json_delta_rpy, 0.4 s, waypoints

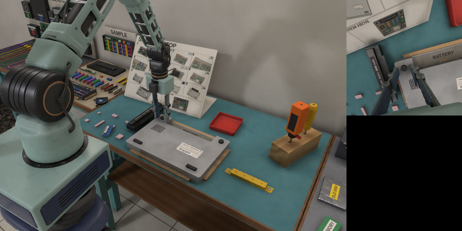R 539 24 51, 0 0 -100, -11 -99 0, 37. Base. Camera -277 -503 709, 72 41 -56, 49 -87 -2

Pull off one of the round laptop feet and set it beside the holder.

{"arm": {"position": {"x": 0.0, "y": 0.0, "z": -2.0}, "rotation": {"roll": 0.0, "pitch": 0.0, "yaw": -0.1}, "grip": 0.00}, "base": {"forward": -0.1, "left": 0.3, "turn_left": 0.0}}
